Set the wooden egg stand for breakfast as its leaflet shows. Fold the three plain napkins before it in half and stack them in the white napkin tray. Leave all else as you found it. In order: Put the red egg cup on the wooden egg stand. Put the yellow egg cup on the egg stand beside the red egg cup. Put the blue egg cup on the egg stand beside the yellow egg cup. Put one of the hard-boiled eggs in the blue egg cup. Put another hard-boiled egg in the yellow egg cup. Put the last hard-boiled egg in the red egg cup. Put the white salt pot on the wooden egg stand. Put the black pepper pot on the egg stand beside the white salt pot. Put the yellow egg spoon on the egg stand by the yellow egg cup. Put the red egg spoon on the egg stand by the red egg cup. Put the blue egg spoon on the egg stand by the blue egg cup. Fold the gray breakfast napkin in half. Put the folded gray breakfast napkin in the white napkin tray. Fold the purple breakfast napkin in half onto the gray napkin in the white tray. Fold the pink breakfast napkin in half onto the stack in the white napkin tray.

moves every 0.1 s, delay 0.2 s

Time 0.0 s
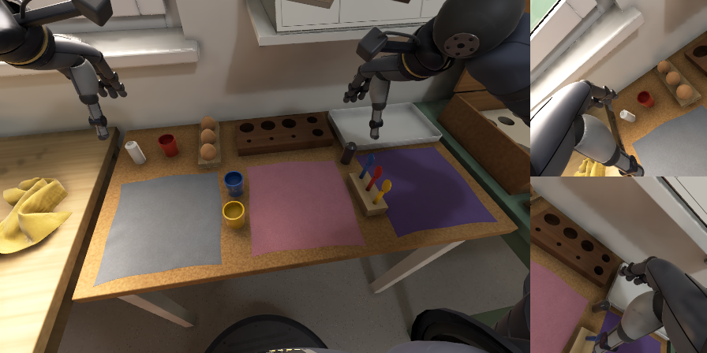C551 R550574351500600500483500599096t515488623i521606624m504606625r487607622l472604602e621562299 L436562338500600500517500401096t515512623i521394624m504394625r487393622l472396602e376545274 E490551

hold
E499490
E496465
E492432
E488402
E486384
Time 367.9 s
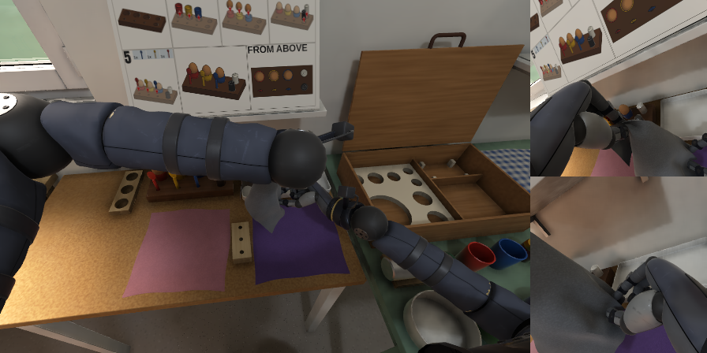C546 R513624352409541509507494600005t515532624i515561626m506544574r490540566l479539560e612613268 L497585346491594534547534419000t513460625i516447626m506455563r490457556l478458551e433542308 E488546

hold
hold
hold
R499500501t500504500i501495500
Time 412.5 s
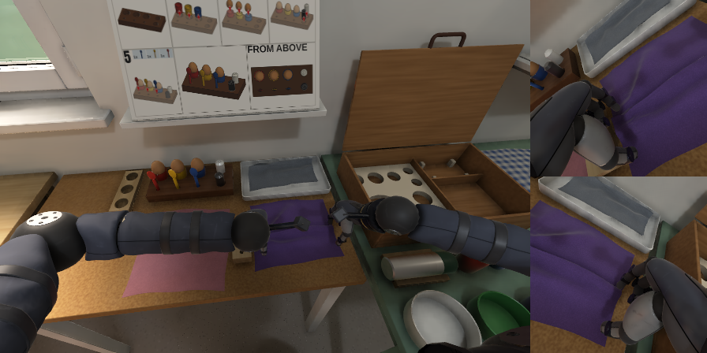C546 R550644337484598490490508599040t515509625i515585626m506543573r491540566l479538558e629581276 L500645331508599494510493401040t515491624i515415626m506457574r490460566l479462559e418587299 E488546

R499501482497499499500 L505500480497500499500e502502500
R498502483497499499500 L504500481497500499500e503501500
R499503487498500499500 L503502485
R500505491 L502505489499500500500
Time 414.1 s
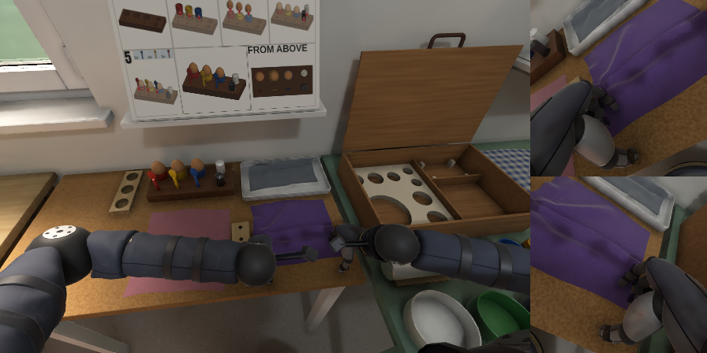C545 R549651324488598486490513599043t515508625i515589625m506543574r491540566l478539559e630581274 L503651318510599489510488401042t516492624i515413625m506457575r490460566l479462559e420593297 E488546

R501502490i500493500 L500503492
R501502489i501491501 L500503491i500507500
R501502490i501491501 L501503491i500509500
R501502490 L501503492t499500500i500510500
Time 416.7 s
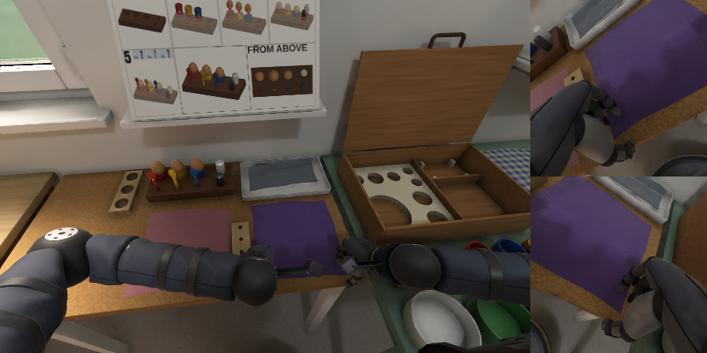C546 R551648315488598486490513599026t515518625i515575625m506543574r491540566l478539559e633573271 L503648311510599489510488401026t515482624i515426625m506456574r490460566l479461560e420592297 E488546

R497499534503500502500t500498500i500502500m500500501r500500501 L495499534503500500500t500505501i499493501m500500501r500500501e495490503
R497500536504500501500m500500501 L494500535503500499500l500500501e497492502
R497500536504500501500 L494500535504500499500
R497500535503500501500 L495501533504500500500
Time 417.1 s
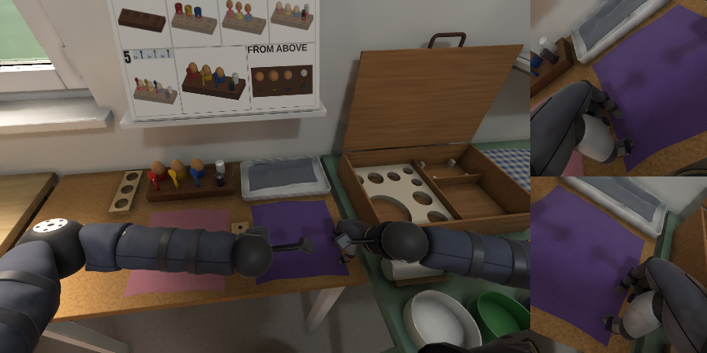C546 R550647330485598491490508599023t515520624i516573625m506543574r490540566l478539559e630580274 L501647326510599493510492401023t515480624i515427625m506456574r490460566l479461560e418588298 E488546

R497501532503500501500 L495502530503500500500
R497504528503501501500 L496503527503500500500
R497506522502501501500 L497505522e502498502
R498507516 L498507516e502499501
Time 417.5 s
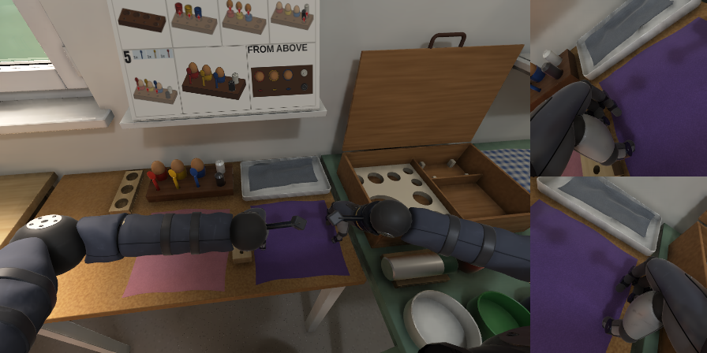C546 R548648344484599495490504599025t515519624i515575625m506543575r490540566l478539559e626587278 L499648339510599498510497401025t515481625i515425626m506456575r490460566l479461560e418587298 E488546

R499507510501500500500 L498507510e501501500
R499507505 L499507505e501503499
R500507502 L499507502e501503499
R500506500 L500506500
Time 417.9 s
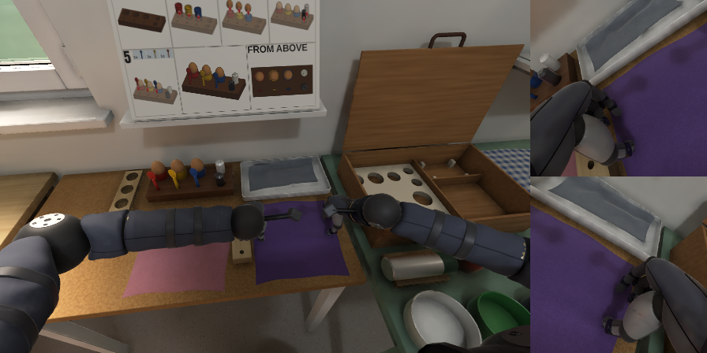C546 R548651349483599496490503599025t515519624i515575625m506543575r490540566l478539559e624590280 L498651345510599498510497401025t515481625i515425626m506456575r490460566l479461560e419587299 E488546

R500505499 L500505499
R500504500 L500505499i500499500
R500505500
Ri500500501 L500506499
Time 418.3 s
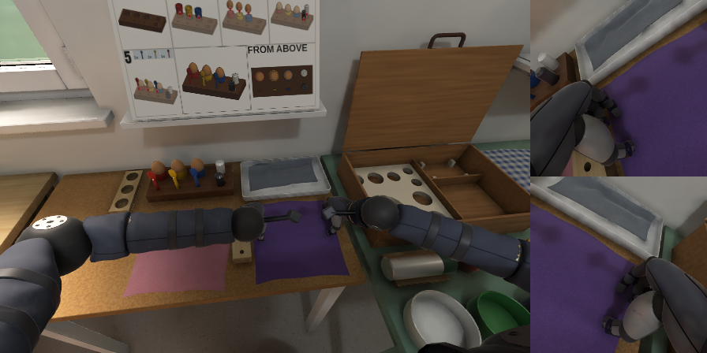C545 R548653350483599497490502599025t515519624i515575625m506543575r490540566l478539559e623591280 L498652345510599500510499401025t515481625i515426625m506456575r490460566l479461560e419588299 E488546

hold
hold
Rt501515500i499502501
Rt501515501 Li500498501
Rt501515500
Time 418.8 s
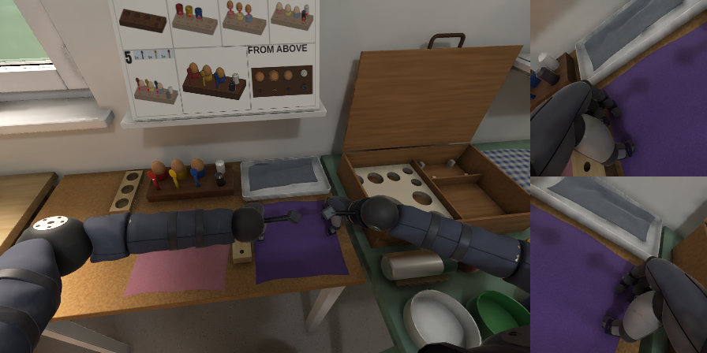C545 R548653350483599497490501600022t515521625i515574625m506543575r490540566l478539559e623591280 L498653345510599500510499401026t515482625i515426625m506456575r490460566l479461560e419588299 E488546

Rt501517498
Rt501520496i500501500
Rt502518496
Rt500502500
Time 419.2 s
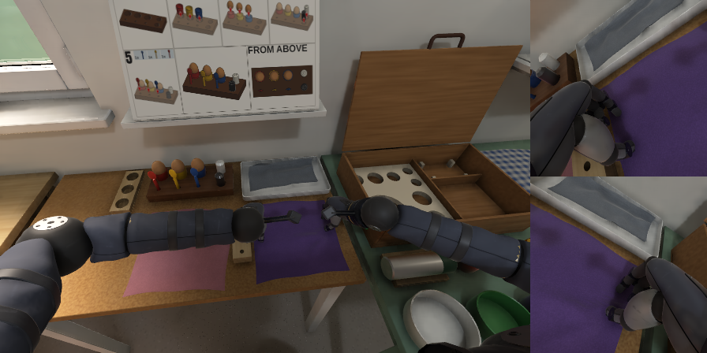C545 R548653350483599497490501600003t517541624i514575626m506543575r490540566l478539559e623591281 L498652346510599500510499401026t515482625i515425626m506456574r490460566l479461560e419588299 E488546

Rt500493502
Rt499491502
Rt499494501
hold
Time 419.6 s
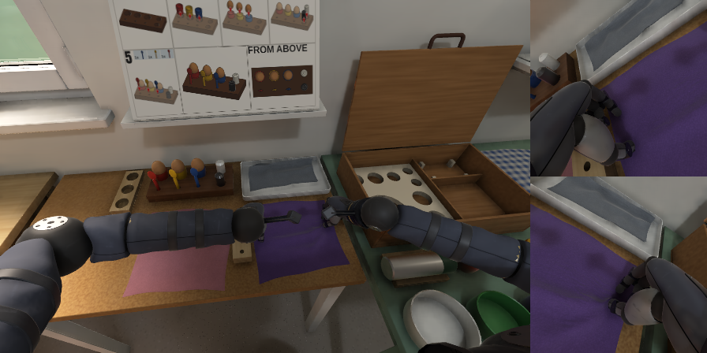C545 R548653350483599497490501600002t517542624i515574625m506543575r490540566l478539559e623591280 L498652345510599500510499401026t515482625i515425626m506456574r490460566l479461560e419588299 E488546

hold
Li501498500
Lt501487500
Lt501484501
Lt501483500
Lt502482499
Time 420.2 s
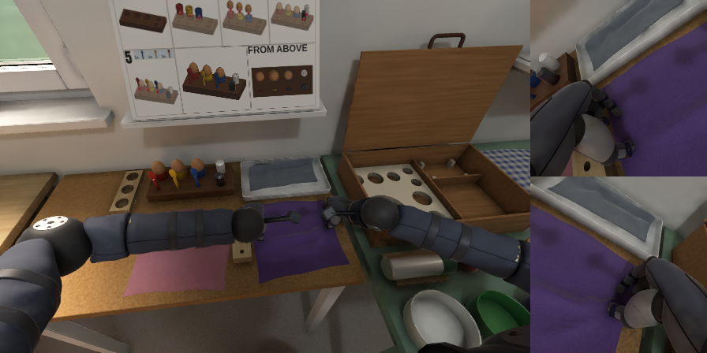C545 R548653350483599498490501600004t517539624i515574625m506543575r490540566l478539559e623591281 L498652345510599500510499401024t515480625i515424625m506456575r490460566l479461560e419588299 E488546

L499506503500499500500
hold
hold
hold
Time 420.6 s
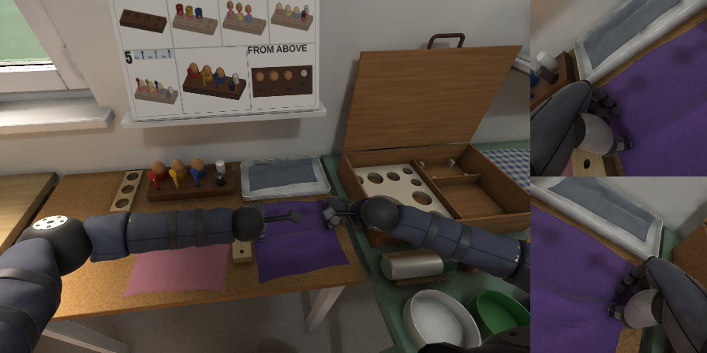C545 R548653350483599498490501600005t517539624i515575626m506543575r490540566l478539559e623591281 L498652345511599498510497401020t514475627i516423626m506456575r490460566l479461560e419588299 E488546

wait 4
L498505503
hold
L499504503
hold
L499503503
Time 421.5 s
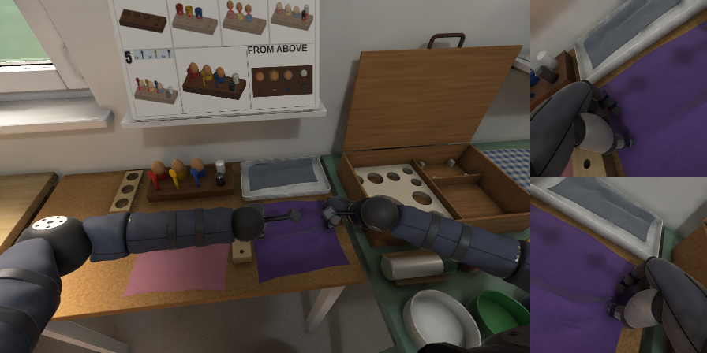C545 R548653350483599497490501600005t517539624i515574625m506543575r490540566l478539559e623591281 L498652345511599498510497401016t515471627i516423626m506456575r490460566l479461560e419588299 E488546

hold
hold
hold
hold
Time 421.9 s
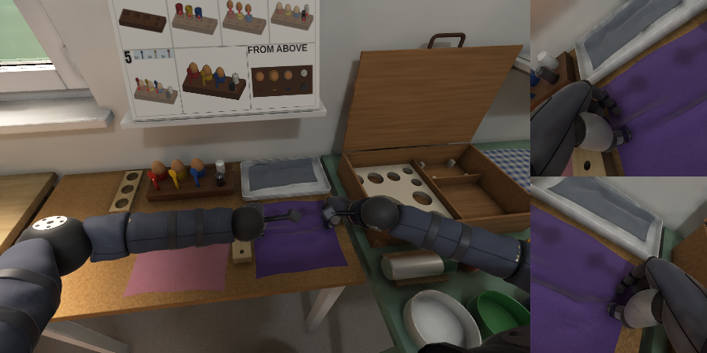C545 R548653350483599497490501600004t517539624i515574625m506543575r490540566l478539559e623591280 L498652345511599499510498401009t516465626i516424626m506456575r490460566l479461560e419588299 E488546

hold
R500504499 L500502501
R500502499498500500500 L500501501
R500501500 L499500501499500500500
R500500500
R500499500 L500500500
R500500500499500500500
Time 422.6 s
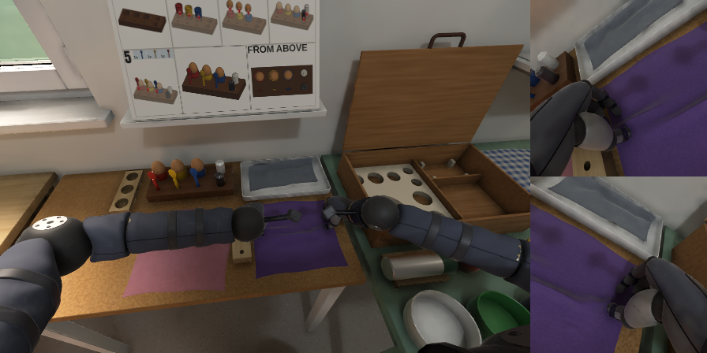C546 R548652350483598496490502599004t517539624i515574626m506543575r490540566l478539559e623591280 L498652345511599498511497401006t517461625i516424626m506456575r490460566l479461560e419588298 E488546

hold
R500500500
hold
Rt498502500i500494500 Lt498495500i499504500
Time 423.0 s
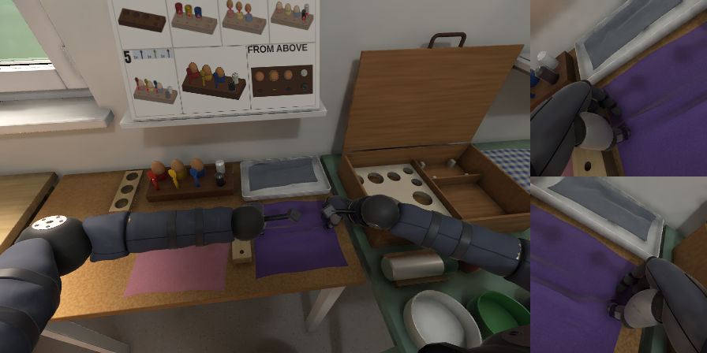C546 R548652350483598495490503599005t517539624i515576626m506543575r490540566l478539559e623591280 L498652345511599498511497401006t517461625i516424626m506456575r490460566l479461560e419588298 E488546

Rt498503500i500493499 Lt498493500i499505500
Rt499503500i500493499 Li499505500
Rt500505500i500493500 Lt500495499i500506500
Rt500505500i500496500 Li500506500
Ri500495500 Li500506500
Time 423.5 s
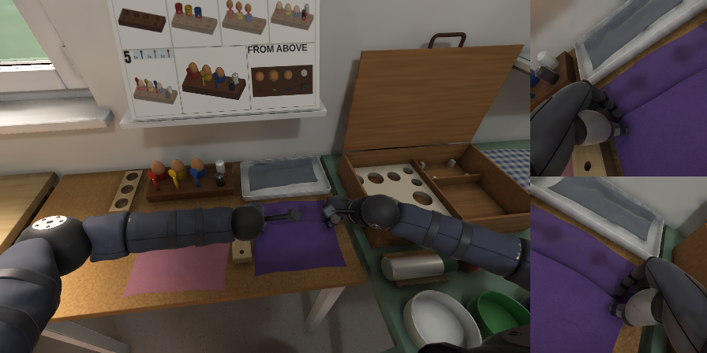C546 R548652350483598495490503599000t515543624i515568625m507543575r490540566l478539559e623591280 L498652345511599498511497401000t515455625i515429626m506456574r490460566l479461560e419588298 E488546

Rt500503500i501494500 Li500506500
Li500506500
Ri501495500 Li501507500
Ri501494500 Li501507500
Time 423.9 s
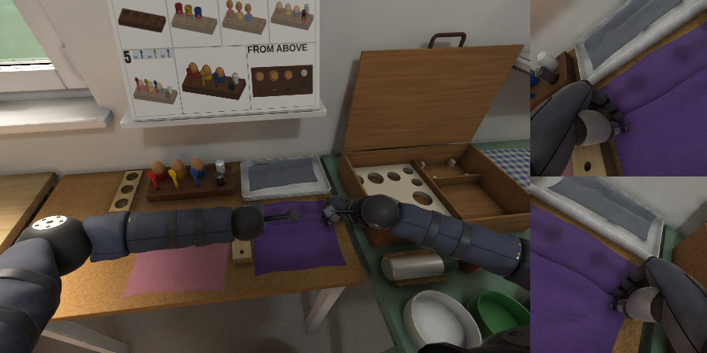C546 R548652350483598495490503599000t515545625i516562626m506544575r490540566l478539559e623591280 L498652345511599498511497401000t516453625i515436626m506456574r490460566l479461560e419588298 E488546

Ri501494500 Li501508500
Ri501493499 Li501509499
Ri501492499 Lt500497499i501506498
Rt500508498i500493498 Lt500488496i502514495m500500498r500500498l500500499
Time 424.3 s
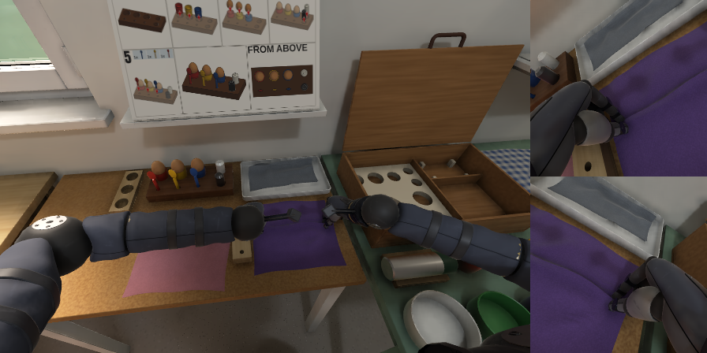C546 R548652350483598495490503599000t515543626i516558627m506544574r490540566l478539559e623591280 L498652345511599498511497401000t515456625i516441627m506456575r490460566l479461560e419588299 E488546

Rt501517494i502485494m500499497r500500498l501500498 Lt501479493i503521492m500500497r500500497l500500497
Rt502525490i504477490r500500497 Lt502475490i505526489m500500497
Rt503526489i505475489m500500497r500500497l501500497 Lm500500497r500500497l501499497
Ri505474489m500500497r500500497 Lm500500497r500500497
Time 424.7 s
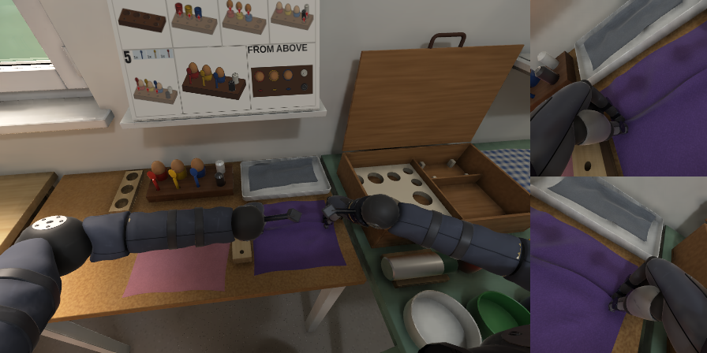C546 R548652350483598495490503599000t515545625i516558626m506544573r490540565l479539558e623591280 L498652345511599498510497401000t515454625i515440627m506455572r490460564l479461557e419588299 E488546

Rm500500497r500500497l500500498 Lm500500497r500500497l501499498
Rm500500497r500500497l500500498 Lm500500497r500500497l500500498
Rm500500497r500500497l500501498 Lm500500497l500500498
Rm500500497r500500497l501501498 Lm500500497r500499497l500500498
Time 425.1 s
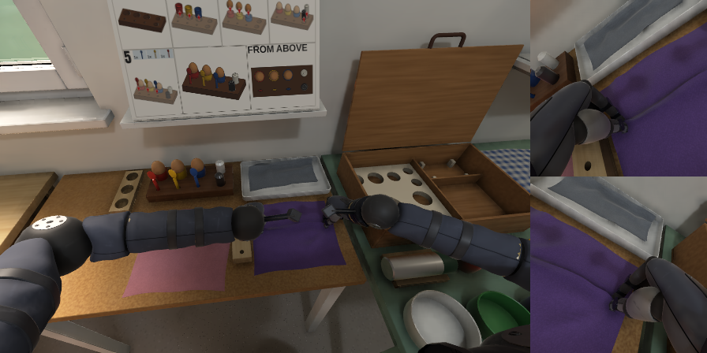C546 R548652350483598495490503599000t515545625i516558627m506544569r490540561l479539555e623591280 L498652345511599498511497401000t515454625i515440627m506455569r490460560l479460554e419588299 E488546

Rm500500497l500501498 Lm500500497l500499498
Rm500500497r500501498l500501498 Lm500500497
Rm500500497 Lm500500497r499499498l500499499
Rr499501499l500501499 Lm500500497l500499499
Rm500501498r499501499l500501499 Lr499499499
